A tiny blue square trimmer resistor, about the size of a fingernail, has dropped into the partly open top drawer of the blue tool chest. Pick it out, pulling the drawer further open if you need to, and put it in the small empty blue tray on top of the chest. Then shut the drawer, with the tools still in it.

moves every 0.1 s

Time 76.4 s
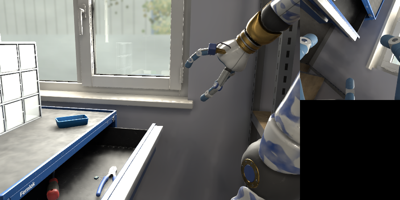C512 R539527439448567553511443582119t500431647i558534648m442534648e565475326

R475517501503483492500
R475517502502483491500t500499500
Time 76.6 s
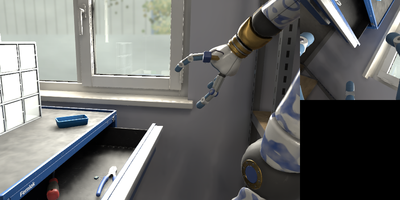C512 R534531440446569548497441581128t500428646i562536647m438536647e566474330

R475517502502483491500
R475517502503483492500
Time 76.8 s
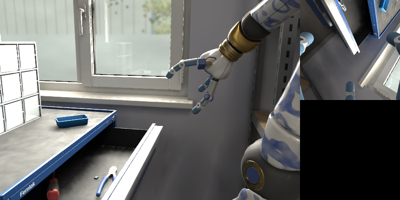C512 R528534440445572542483441579129t500427646i563536647m437536647e566472334

R475517502503483492500
R475517502503483492500
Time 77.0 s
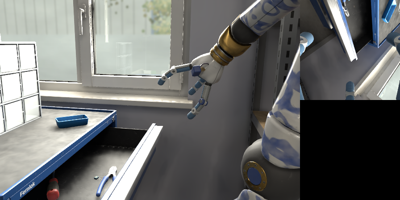C512 R523538440444574537470441575129t500427646i563536647m437536647e565471339

R475517502503483492500
R474518501503483492500
